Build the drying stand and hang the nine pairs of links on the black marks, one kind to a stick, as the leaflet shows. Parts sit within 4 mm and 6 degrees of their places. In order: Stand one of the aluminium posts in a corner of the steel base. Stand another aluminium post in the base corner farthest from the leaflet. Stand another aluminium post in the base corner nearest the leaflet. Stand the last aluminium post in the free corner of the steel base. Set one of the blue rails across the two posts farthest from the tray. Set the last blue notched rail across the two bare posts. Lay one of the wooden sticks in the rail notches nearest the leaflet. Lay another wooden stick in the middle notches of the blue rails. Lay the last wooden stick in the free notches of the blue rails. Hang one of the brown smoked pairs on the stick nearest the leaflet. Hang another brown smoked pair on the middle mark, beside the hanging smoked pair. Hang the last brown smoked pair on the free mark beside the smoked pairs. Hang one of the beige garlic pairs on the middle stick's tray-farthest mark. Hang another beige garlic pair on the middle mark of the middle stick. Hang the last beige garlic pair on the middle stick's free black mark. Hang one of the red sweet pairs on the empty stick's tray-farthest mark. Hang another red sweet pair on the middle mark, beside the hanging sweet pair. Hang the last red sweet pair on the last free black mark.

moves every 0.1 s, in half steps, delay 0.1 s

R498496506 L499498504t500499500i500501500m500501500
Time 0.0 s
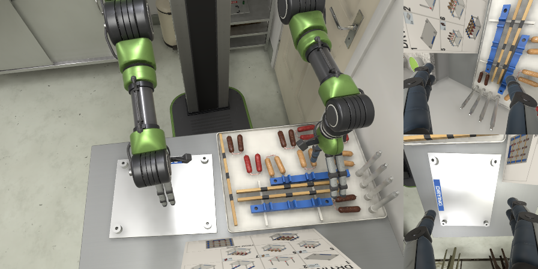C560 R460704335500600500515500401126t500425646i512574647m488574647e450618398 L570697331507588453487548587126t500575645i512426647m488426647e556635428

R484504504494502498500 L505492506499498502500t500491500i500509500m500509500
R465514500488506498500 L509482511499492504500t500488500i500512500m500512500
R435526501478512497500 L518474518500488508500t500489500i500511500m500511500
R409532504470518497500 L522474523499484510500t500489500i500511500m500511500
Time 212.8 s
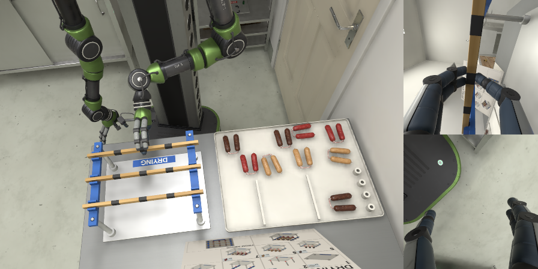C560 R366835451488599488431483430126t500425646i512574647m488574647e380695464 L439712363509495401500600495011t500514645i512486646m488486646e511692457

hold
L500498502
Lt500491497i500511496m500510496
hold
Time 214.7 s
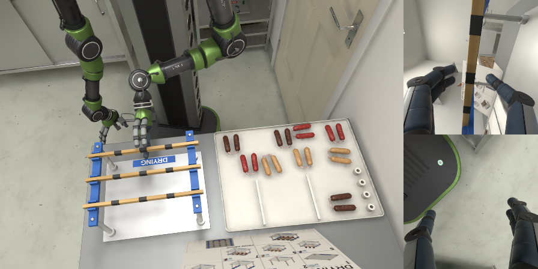C560 R366835451488599488431483430126t500425646i512574647m488574647e380695464 L439712363509495401500600495057t500538645i512464647m488463647e512692457

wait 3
L500500504
L500500508
L499498526
L499492544500498500500
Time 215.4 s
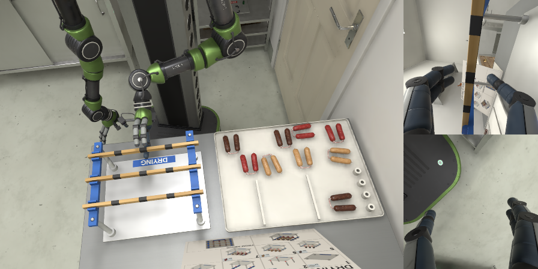C560 R366835451488599488431483430126t500425646i512574647m488574647e380695464 L439712364510495401500600495059t500539645i512463647m488462647e512691457

L503460554504488502500
L515424550512474502500
L547400533520458506500
L582398516524448507500
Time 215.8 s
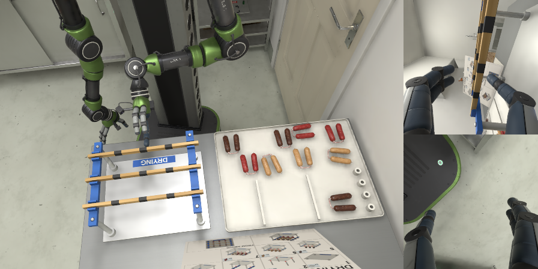C560 R366835451488599488431483430126t500425646i512574647m488574647e380695464 L441705372518499402500600499059t500539645i512463647m488462647e513691454

L616418497526438511500
L638444483526434517500
L647470473521434528500
L653488467515434536500
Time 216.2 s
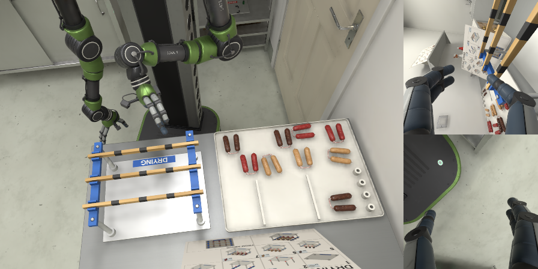C560 R366835451488599488431483430126t500425646i512574647m488574647e380695464 L461692371550516415490599513060t500539645i512462647m488462647e508692455

L653500463507432540500
L651508459503430544500
L643514457499428544500
L637520457499426546500
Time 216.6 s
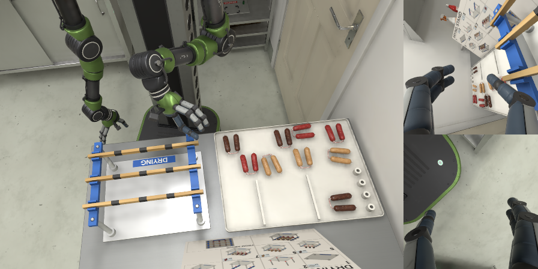C560 R366835451488599488431483430126t500425646i512574647m488574647e380695464 L487693365573535441462592508060t500539645i512462647m488462647e501693460

L631522459497426546500
L625524459497426548500
L621526461495426548500
L619528461495428548500
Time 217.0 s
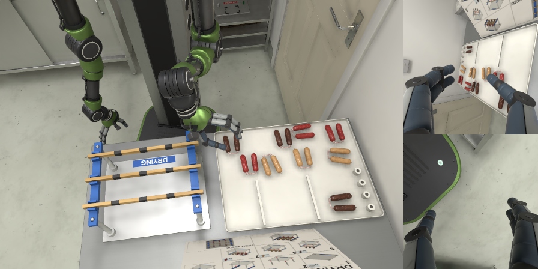C560 R366835451488599488430483430126t500425646i512574647m488574647e380695464 L507697360579553470442580488060t500539645i512462647m488462647e492694452

L619528461495428548500
L619530461495428548500
L619532463497428548500
L619534463503430548500
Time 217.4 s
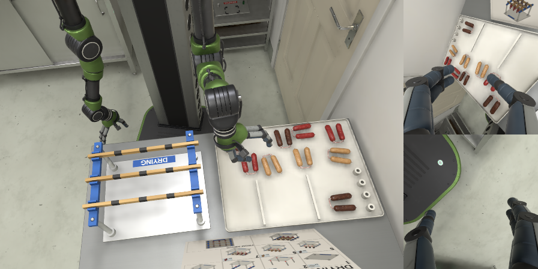C560 R366835451488599488430483430126t500425646i512574647m488574647e380695464 L529704353564577504433558455060t500539645i512462647m488462647e492694434

L621538461509430548500
L625540459513432546500
L629544459501430540500
L631548461487428532500
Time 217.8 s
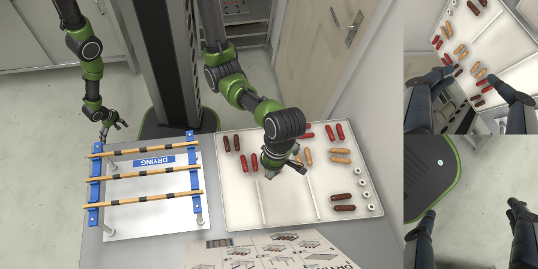C560 R366835451488599488431483430126t500425646i512574647m488574647e380695464 L550711346532590530443544431060t500539645i512462647m488462647e504688415

L633554463472426523500
L633558463466424515500
L633562461462426509500
L633566461462430503500
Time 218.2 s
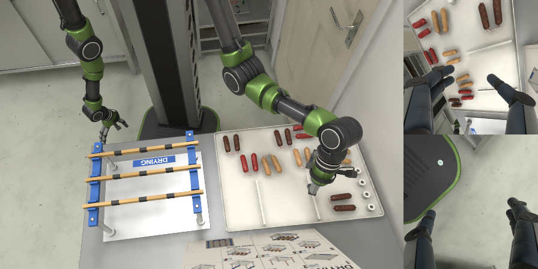C560 R366834451488599488431483430126t500425646i512574647m488574647e380695464 L572721339505597526475526407060t500539645i512462647m488462647e520681408

L623570463466438499500
L609570466470446497500
L587564472476458495500
L568558479482468494500
